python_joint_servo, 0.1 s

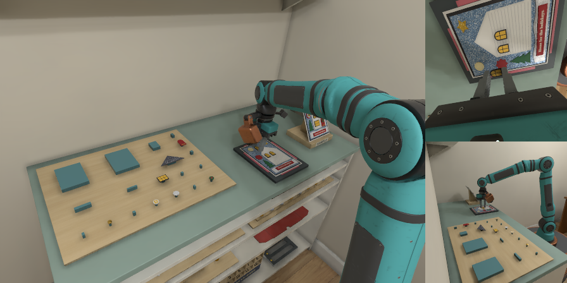R joints 47 8 103 1 69 -115, 509 -484 843, 0 1 -100, -93 38 0, 25. Camera 247 365 1417, 40 -73 -55, -85 -52 8
arm.servo_j([0.828, 0.142, 1.794, 0.011, 1.206, -2.014])
arm.gripper.move(0.025)

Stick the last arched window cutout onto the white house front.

arm.servo_j([0.920, 0.170, 1.778, 0.002, 1.193, -2.095])
arm.gripper.move(0.023)
